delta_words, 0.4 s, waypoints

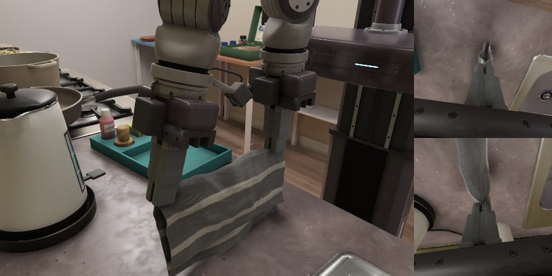R -56 224 339, -19 97 -17, 67 0 -74, 3. L 112 227 489, 0 100 0, 66 0 -75, 2. Base. Camera 1276, 0 41 91, 100 0 0

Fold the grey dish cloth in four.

R left 35 down 46 away 40 open 2 L left 35 down 44 away 40 tipaway 0 open 2 B500500500
